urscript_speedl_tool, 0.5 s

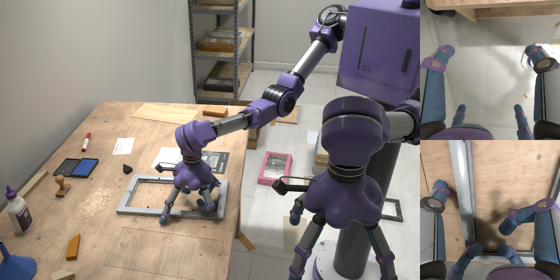R -85 847 925, -3 100 -3, 78 4 62, 137, tips 0 -122 174, 35 0 132, 0 34 132, -34 0 132. L 224 564 482, 5 100 -4, -56 6 83, 195, tips 0 110 179, 110 0 179, 0 -110 179, -110 0 179. Camera 855, -2 54 84, 100 4 0

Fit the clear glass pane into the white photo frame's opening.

speedl(in_tool([0.000, 0.000, 0.000, 0.00, 0.00, 0.00]), a=5) # right
rq_move(80) # right
set_thumb([0.000, 0.012, 0.007]) # right
set_index([0.000, 0.000, 0.000]) # right
set_middle([0.000, 0.000, 0.000]) # right
set_ring([0.000, 0.000, 0.000]) # right
speedl(in_tool([0.000, 0.000, 0.000, 0.00, 0.00, 0.00]), a=5) # left
rq_move(0) # left
set_thumb([0.000, 0.000, 0.000]) # left
set_index([0.000, 0.000, 0.000]) # left
set_middle([0.000, 0.000, 0.000]) # left
set_ring([0.000, 0.000, 0.000]) # left
